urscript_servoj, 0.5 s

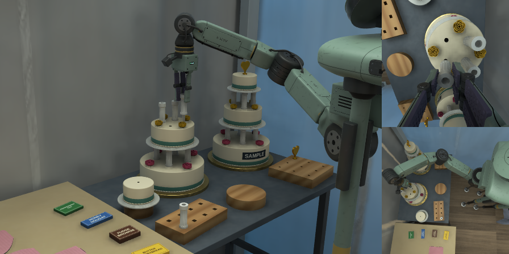R joints 13 113 -77 65 -74 111 -38, 764 220 325, 0 -1 -100, 100 9 0, 23. Torso joints 611. Base. Camera -648 1083 727, 81 -51 -30, -53 -85 2
servoj([0.2283, 1.9698, -1.3523, 1.1299, -1.2884, 1.9316, -0.6605])
rq_move(206)
set_torso([0.611])
set_base([0.000, 0.000, 0.0000])

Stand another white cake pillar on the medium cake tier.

servoj([0.2581, 1.9283, -1.3658, 1.2033, -1.3006, 1.8865, -0.6322])
rq_move(207)
